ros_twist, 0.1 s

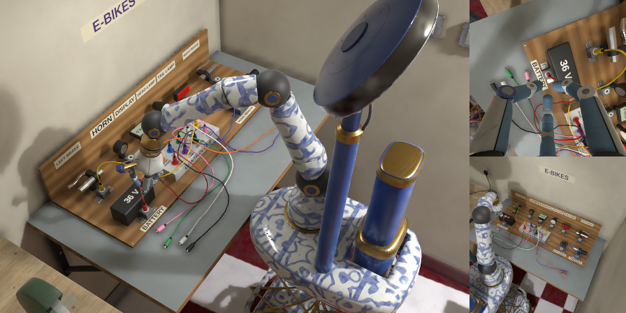R 492 263 172, 20 15 -97, 64 -77 1, 20, tips 0 -18 146, 15 9 146, -15 9 146. Base. Camera -315 997 1387, 38 -58 -72, -84 -54 -1

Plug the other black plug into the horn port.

twist: {linear: {x: -0.241, y: -0.003, z: -0.058}, angular: {x: 0.42, y: 0.50, z: -1.14}}
gripper: {position: 0.020}
thumb: {thumb_x: 0.000, thumb_y: 0.000, thumb_z: 0.000}
index: {index_x: 0.000, index_y: 0.000, index_z: 0.000}
middle: {middle_x: 0.000, middle_y: 0.000, middle_z: 0.000}
cmd_vel: {linear: {x: 0.000, y: 0.000}, angular: {z: 0.00}}
